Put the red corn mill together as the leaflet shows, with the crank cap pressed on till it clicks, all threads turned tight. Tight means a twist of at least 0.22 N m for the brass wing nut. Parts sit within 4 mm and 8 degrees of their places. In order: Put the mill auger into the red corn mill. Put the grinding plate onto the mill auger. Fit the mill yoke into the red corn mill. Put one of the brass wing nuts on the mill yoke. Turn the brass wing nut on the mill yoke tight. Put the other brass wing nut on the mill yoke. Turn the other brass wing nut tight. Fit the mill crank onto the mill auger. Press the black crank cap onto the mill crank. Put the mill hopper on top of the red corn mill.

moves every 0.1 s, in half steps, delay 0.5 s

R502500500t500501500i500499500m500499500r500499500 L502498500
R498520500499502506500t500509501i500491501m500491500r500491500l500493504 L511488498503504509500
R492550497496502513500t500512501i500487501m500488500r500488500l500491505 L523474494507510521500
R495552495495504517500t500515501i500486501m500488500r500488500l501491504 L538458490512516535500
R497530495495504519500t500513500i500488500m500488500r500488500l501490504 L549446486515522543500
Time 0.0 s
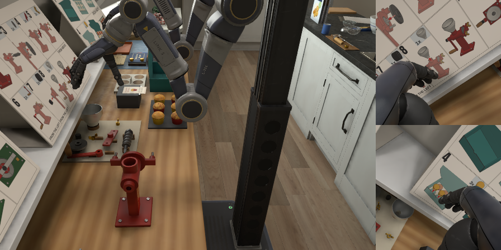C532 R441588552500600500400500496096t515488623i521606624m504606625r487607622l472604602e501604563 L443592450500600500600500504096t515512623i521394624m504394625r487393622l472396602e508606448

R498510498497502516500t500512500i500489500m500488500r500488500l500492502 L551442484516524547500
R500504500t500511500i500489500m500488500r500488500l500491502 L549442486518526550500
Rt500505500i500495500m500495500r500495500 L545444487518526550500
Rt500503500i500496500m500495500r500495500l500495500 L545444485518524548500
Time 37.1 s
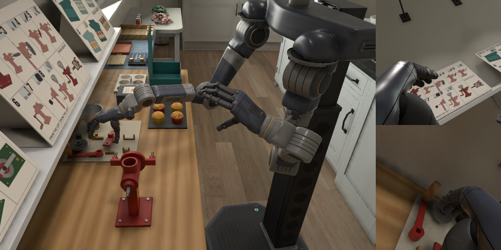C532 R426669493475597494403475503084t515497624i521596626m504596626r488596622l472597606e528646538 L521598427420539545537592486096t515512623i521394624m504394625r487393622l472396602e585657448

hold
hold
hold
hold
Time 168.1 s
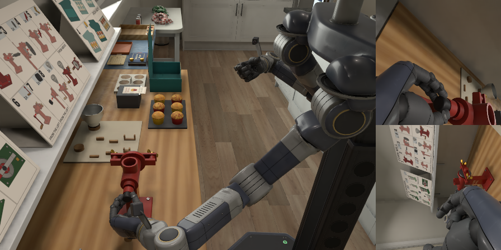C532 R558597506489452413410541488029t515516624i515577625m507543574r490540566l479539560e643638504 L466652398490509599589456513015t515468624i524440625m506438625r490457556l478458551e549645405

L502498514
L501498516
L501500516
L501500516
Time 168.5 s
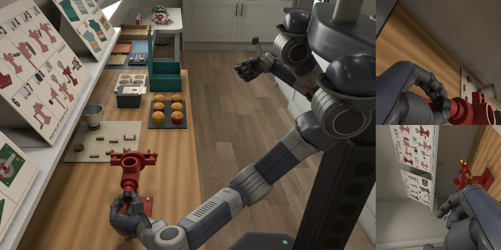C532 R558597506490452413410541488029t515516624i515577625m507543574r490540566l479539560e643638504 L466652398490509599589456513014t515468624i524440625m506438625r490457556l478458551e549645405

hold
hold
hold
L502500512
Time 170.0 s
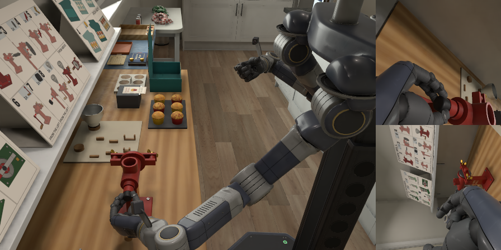C532 R558597507489452413410541488029t515516624i515577625m507543574r490540566l479539560e643638504 L466652399490509599589456513014t514468624i524439625m506438625r490457556l478458551e549645405

L502498490
hold
hold
L502498488t501488497i499507498m500506498
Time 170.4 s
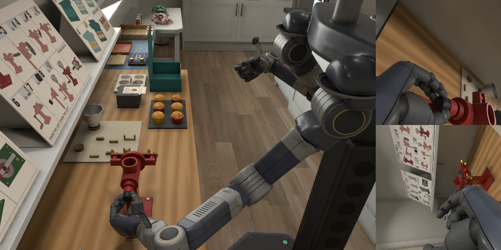C532 R558597507489452413410541488029t515516624i515577625m507543574r490540566l479539560e643638504 L466652398490509599589456513014t515468624i524439625m505438625r490457556l478458551e549645405

Lt500501500i500501500m500501500
Lt500501500i500499500m500499500
Lt500502499i500498499m500498499
L504498490t500503499i499497499m500496499
L503498492t500506500i500492500m500492500r500501502l500501501
L502498486i499491500m500494500r500500504l501502505e488494496
L504496476i500495500r500501504l500501503e485490491
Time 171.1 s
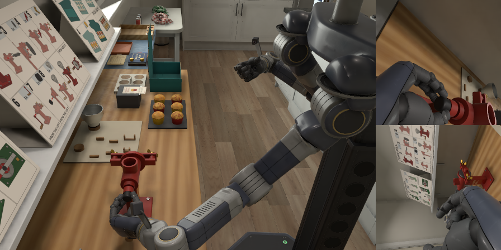C532 R558597507489452413410541488029t515516624i515577625m507543574r490540566l479539560e643638504 L466652398490510599589456513017t515470624i524438626m505437626r490457556l478458551e549645405

L506496466m501500500r501503504l501502503
L506496463r500502504l501502503
L505496468r500501505
L503496480
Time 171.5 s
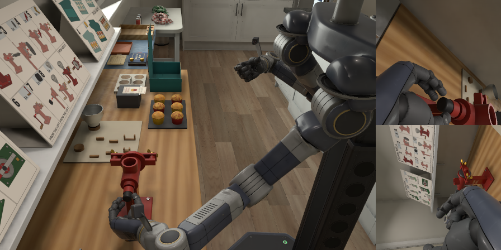C532 R558597506490452413410541488029t515516624i515577625m507543574r490540566l479539560e643638504 L466652395489510599589456514031t515476624i524430625m506430625r490458558l478459553e548644404

L504498490l500500502
Lr500500501
L502498500
Ll500499501
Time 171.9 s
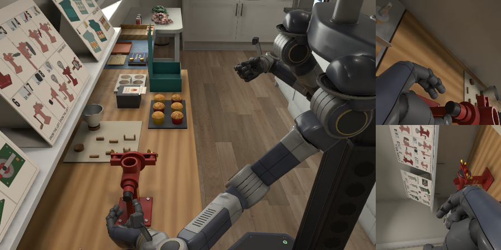C532 R558597506490452413410541488029t515516624i515577625m507543574r490540566l479539560e643638504 L467652389489509599589456514033t515477624i524429625m506430625r490460563l479461557e546643401

hold
hold
hold
L502496500
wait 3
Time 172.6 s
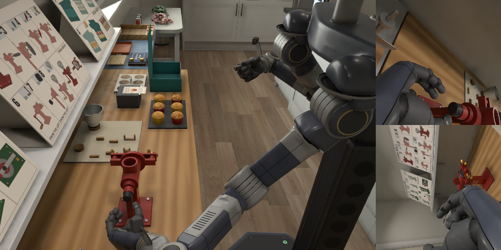C532 R558597506489452413410541488029t515516624i515577625m507543574r490540566l479539560e643638504 L467651387490510599589456514033t514477624i524429625m506430625r490460566l478461560e545642399

L489484506486498502500t501496500i500505500m500504500
L474466512469496505500
L461456518454494507500t500496500i500505500m500504500
L454456523448492508500t500498500i500501500m500501500
L451466526446492507500t501489498i499505499m500505499r500500498l501500498
L451478526448492508500t500498500i500501500m500501500r500499500l501500500
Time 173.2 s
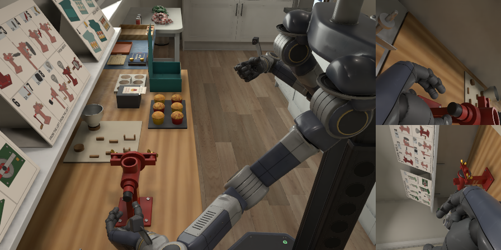C532 R558597506489452413410541488029t515516624i515577625m507543574r490540566l479539560e643638504 L467651387490510599589456514033t514477624i524429625m506430625r490460566l478461560e545642399

L462488520459494505500t501492498i499505499m500505499r500500498l501500498
L476494512473496504500t499505501i500498501m500498501r500500501l500500501
L489496506
hold
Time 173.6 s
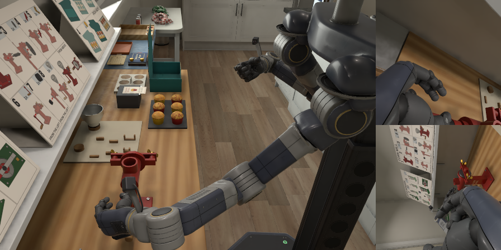C532 R558597506489452413410541488029t515516624i515577625m507543574r490540566l479539560e643638504 L459644390485539591589466530024t515473624i524434625m506434625r490460566l478461560e543641403

hold
hold
hold
B500499499
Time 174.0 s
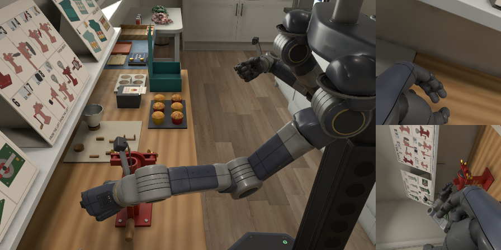C532 R558597507489452413410541488029t515516624i515577625m507543574r490540566l479539560e643638504 L450642394479564574589481542014t516466623i523437625m506438625r490460565l479461558e542639406

B503494492
B507484478
B511471462
B515461449
B518453439
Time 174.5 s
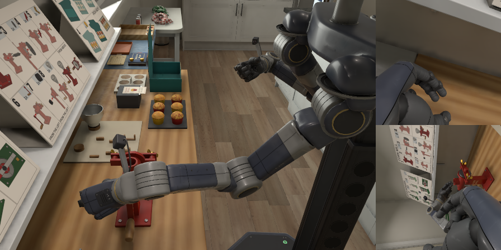C532 R558597506489452413410541488029t515516624i515577625m507543574r490540566l479539560e643638504 L449642394479564574589481542022t515472624i523435626m506435625r490460566l479461560e542639406

B520448432
B520446430
B519447431
B517451436
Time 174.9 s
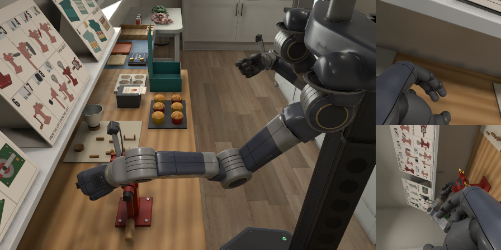C532 R560597518482452414409541496029t515516624i515577625m507543574r490540566l479539560e644638509 L442642415485564576592481534022t515472624i523435626m506435625r490460566l479461560e537639417

B516458444
B513467456
B509478470
B504490486
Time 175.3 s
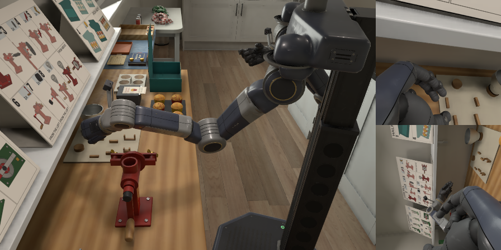C532 R568598552465452420410541514029t515516624i515577625m507543574r490540566l479539560e648638524 L431642475501564577597481515022t515472624i523435626m506435625r490460566l479461560e525639455

hold
L500500490
hold
hold
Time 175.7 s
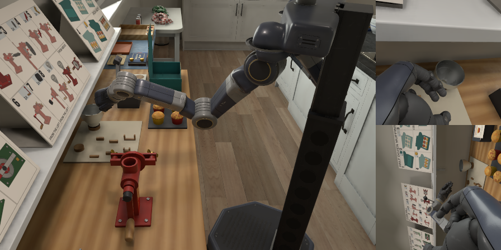C532 R580598577453451427413541529029t515516624i515577625m507543574r490540566l479539560e655638536 L433642523513565575598481499022t515472624i523435626m506435625r490460566l479461560e521639492

hold
hold
hold
hold
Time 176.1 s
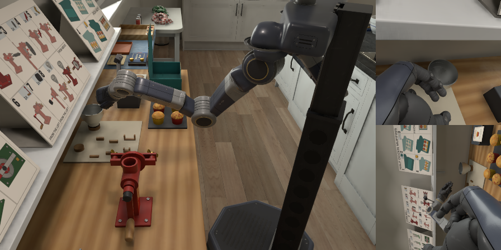C532 R580597575452452426414541529029t515516624i515577625m507543574r490540566l479539560e656638536 L433642522513564576598481499022t515472624i523435626m506435625r490460566l479461560e521639493

hold
L492510511485500508500
L484520526469502517500
L477528539456502523500
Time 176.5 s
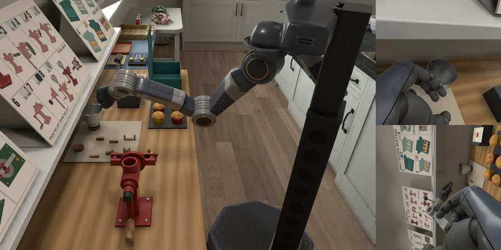C532 R580597577452452427414541529029t515516624i515577625m507543574r490540566l479539560e656638537 L433642524513564575598481498022t515472624i523435626m506435625r490460566l479461560e521639493

L470536544449502526500
L466536547447502528500
L463534549444502529500
L461530550444504529500
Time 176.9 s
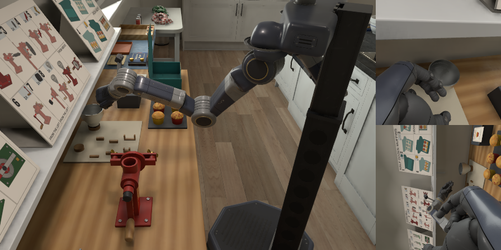C532 R580597576452452427414541529029t515516624i515577625m507543574r490540566l479539560e656638537 L432644525511570570599485500022t515472624i523435626m506435625r490460566l479461560e521639493

L460526546447504528500
L470518535460502522500
L482512523475502514500
L490506509488500508500
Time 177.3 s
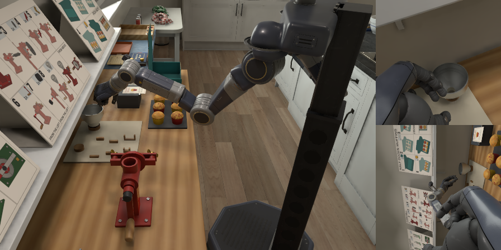C532 R580597576452452427414541529029t515516624i515577625m507543574r490540566l479539560e656638537 L424653533497592539600504499022t515472624i523435626m506435625r490460566l479461560e522638496

hold
hold
L502498498500500500500
L502500498
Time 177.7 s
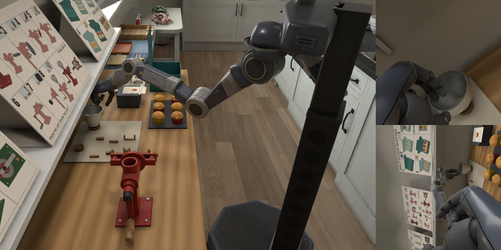C532 R580597577452452427414541529029t515516624i515577625m507543574r490540566l479539560e656638537 L415659542480598504598520492022t515472624i523435626m506435625r490460566l479461560e518633500

L502508498
L502518498
L502528498
L500532498498500500500
L500534498
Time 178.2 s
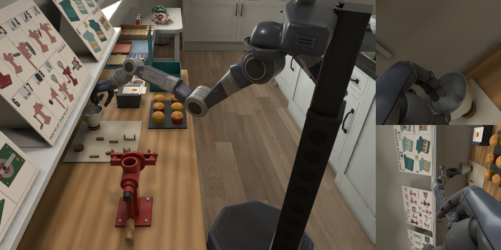C532 R581597576452452427414541529029t515516624i515577625m507543574r490540566l479539560e656638537 L415659542479598503597522492022t515472624i523435626m506435625r490460566l479461560e518633500

L502530498
L502524498
L502514498
hold
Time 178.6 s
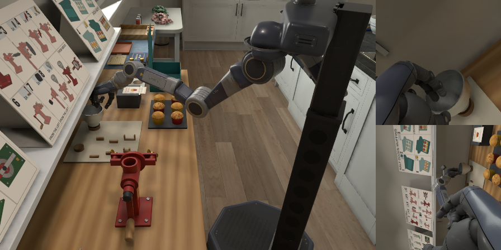C532 R580597576452452427414541529029t515516624i515577625m507543574r490540566l479539560e656638537 L415663542479598503597521492022t515472624i523435626m506435625r490460566l479461560e519634500

L502500498
hold
hold
L500502498502500500500t500495500i500506500m500505500
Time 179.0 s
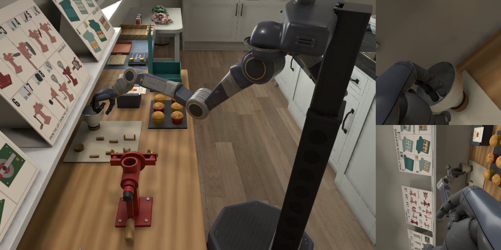C532 R580597576452452427414541529029t515516624i515577625m507543574r490540566l479539560e656638537 L415669542479598502597521492022t515472624i523435626m506435625r490460566l479461560e519635499

L498502498
L498502498t500495500i500507499m500506499
Lt500496500i500507499m500506499
Lt500496500i500506500m500505500
Lt500496500m500504500
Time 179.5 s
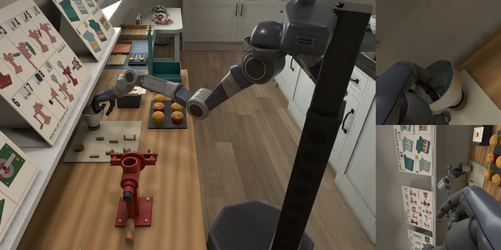C532 R580597576452452427414541529029t515516624i515577625m507543574r490540566l479539560e656638537 L415670542479598502597521492022t515472624i523435626m506435625r490460566l479461560e519635499

Lt500496500i500505500m500504500
Lt500496500m500505500
Lt500496500
Lt501492497i499504498m499502498
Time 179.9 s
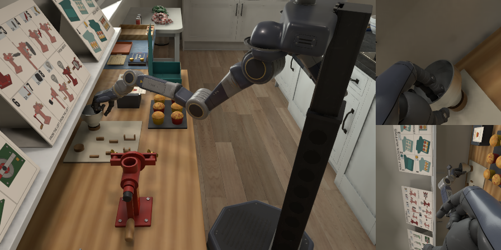C532 R580597576452452427414541529029t515516624i515577625m507543574r490540566l479539560e656638537 L415671542479598503597521492007t515466624i524444625m506443625r490460566l479461560e519635499

Lt502478490i497510495m499508494r500500497l500500498
Lt504467483i495517492m498514491l501500497
L502492498t505466481i495518491m499516490r500500497
L507466495t505467482r500500497l501499497
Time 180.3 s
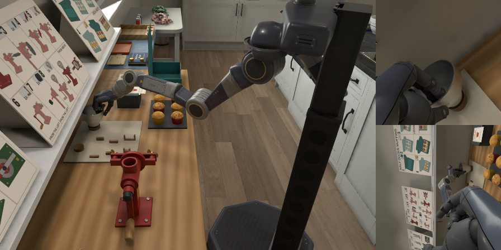C532 R580597576452452427414541529029t515516624i515577625m507543574r490540566l479539560e656638537 L415671542479598503597521492000t515463625i524448626m507447626r490460566l479461560e519635499

L512440488500496502500m496516491r500500497
L530434456500488500500i494518491m499517490r500500497l500500498
L549444423500478500500r500500497l500500498
L555450404502474500500
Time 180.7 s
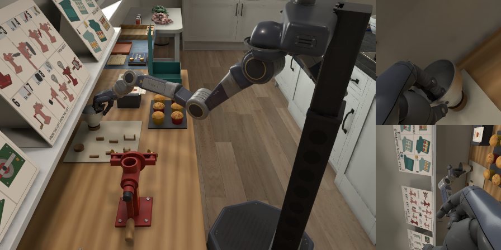C532 R580597576452452427414541529029t515516624i515577625m507543574r490540566l479539560e656638537 L415671542479598503597521492000t515459623i525449625m509448624r490460563l479461557e519635499

L553452399502474500500r500499497l500499498
L549452399500474500500
L549454399498474500500
L549454399498474498500t506467482r499499499l500499499
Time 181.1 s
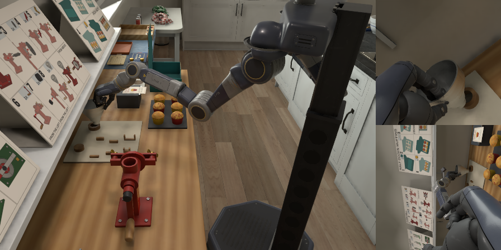C532 R580597576452452427414541529029t515516624i515577625m507543574r490540566l479539560e656638537 L419660535479598501598522498000t514459623i524450625m507447625r490460560l479460555e521637498

L550452397500474498500
L550452397500474500500
L549454399500474500500m498518489r500498499l500500499
L549452399500474500500
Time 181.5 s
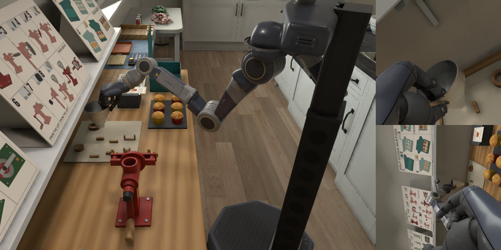C532 R580597576452452427414541529029t515516624i515577625m507543574r490540566l479539560e656638537 L432648511478597497596522519000t514459623i525450625m506447625r490459557l479459552e530645492

L547452398498474500500
L548454396498474498500
L548454396500474498500e480490501
L548454396500474500500
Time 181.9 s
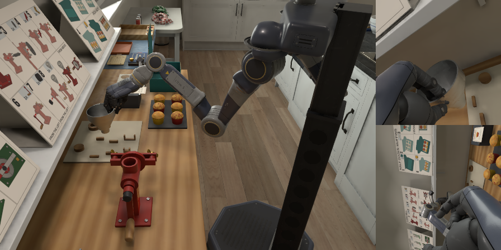C532 R580597576452452427414541529029t515516624i515577625m507543574r490540566l479539560e656638537 L441640492479598494591522535000t515459623i525450625m506447625r490458556l478458551e532647489

L548452396500474500500
L548452396500474500500
L547454398498474500500
L547454398498474500500
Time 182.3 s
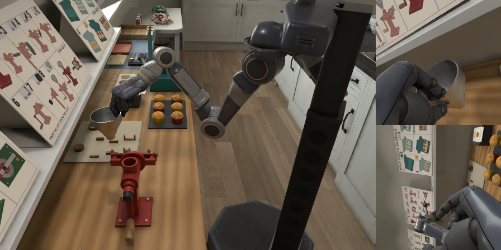C532 R580597576452452427414541529029t515516624i515577625m507543574r490540566l479539560e656638537 L451630470481598491583521551000t515459623i525450625m507447625r490457556l478458551e531647487

L546454404500476500500
L537466427500482500500e457468493
L524478453500488500500e472474510
L512488480t507467482i494518491e486486510
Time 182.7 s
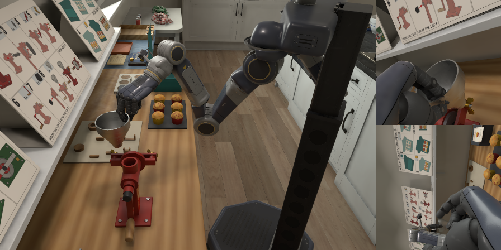C532 R580597576452452427414541529029t515516624i515577625m507543574r490540566l479539560e656638537 L461620448483598488572521567000t515459623i525450625m507447625r490457556l478458551e524644486

hold
hold
hold
L502504498500500500500
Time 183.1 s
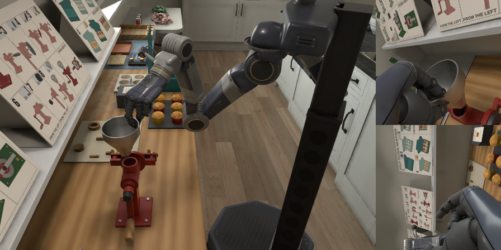C532 R580597576452452427414541529029t515516624i515577625m507543574r490540566l479539560e656638537 L470612430485598486560521577000t515459623i525450625m507447625r490457556l478458551e513637483

L503510496502500498500
L505514497504500499500e503500507
L505516497507500497500e502498512
L505512497e500494512
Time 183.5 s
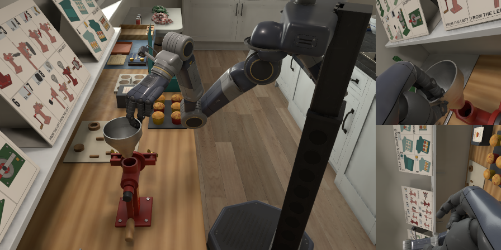C532 R580597576452452427414541529029t515516624i515577625m507543574r490540566l479539560e656638537 L471611429485598485559521578000t515459623i523449625m507447625r490457556l478458551e511635484

L502506498502500498500e500494512
hold
hold
L504498499
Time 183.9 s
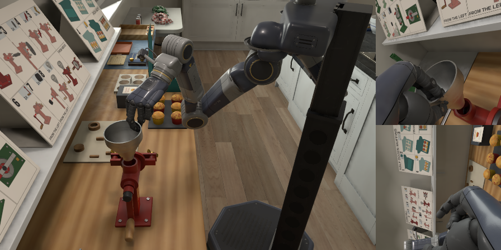C532 R580597576452452427414541529029t515516624i515577625m507543574r490540566l479539560e656638537 L471614428487598488560518578000t515459623i523449625m507447625r490457556l478458551e512636485

hold
hold
L502502500502500502500
L504506501
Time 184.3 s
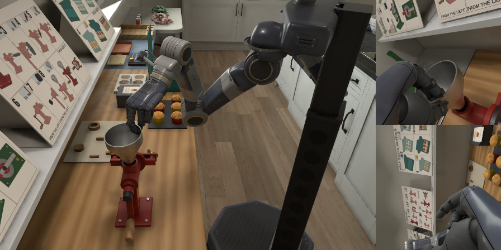C532 R580597576452452427414541529029t515516624i515577625m507543574r490540566l479539560e656638537 L471616428488599489560516578000t515459623i523449625m507447625r490457556l478458551e512635487

L504506499
L502504498
L502504498
L500504498
L501502496
hold
